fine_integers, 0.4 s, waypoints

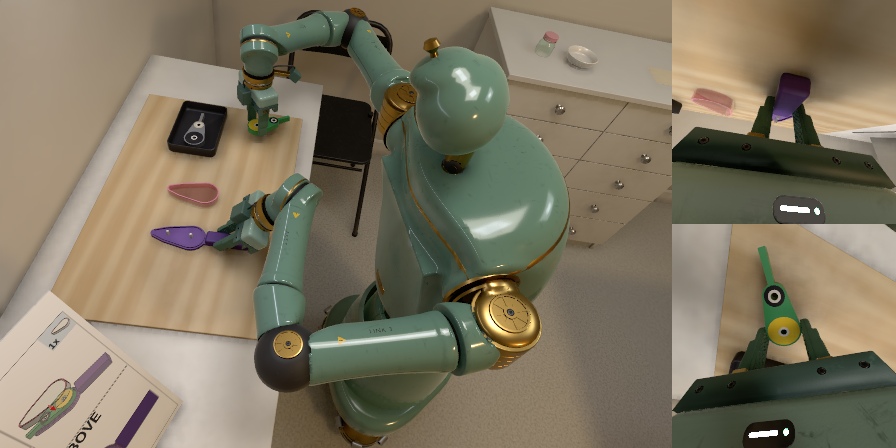R 406 -400 49, 0 0 -100, -36 93 0, 45. L 506 -83 28, 65 -16 -74, 25 97 0, 27. Base. Camera 499 437 791, -24 -56 -79, -97 20 16
40623,-39983,4883,-5706,30856,36,4498,50569,-8284,2786,3033,23905,-1108,2702,0,0,0

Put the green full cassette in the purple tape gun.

41483,-38938,6173,-8138,30315,56,3503,50592,-8271,2756,3039,23907,-1095,0,21,10,5
